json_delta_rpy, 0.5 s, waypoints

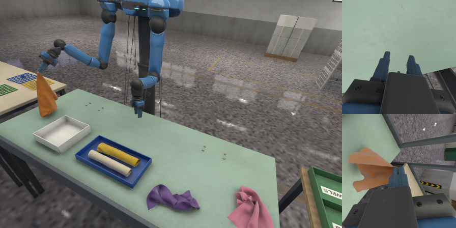R 590 -404 340, 75 -17 -64, 59 -27 76, 2. L 440 280 142, 0 0 -100, -50 -87 0, 40. Base. Camera 1206 836 824, -75 -31 -58, -43 90 8

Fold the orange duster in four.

{"right": {"position": {"x": -20.7, "y": 48.5, "z": 98.4}, "rotation": {"roll": -4.6, "pitch": -3.1, "yaw": 11.1}, "grip": 0.01}, "left": {"position": {"x": 0.0, "y": 0.2, "z": 0.3}}}
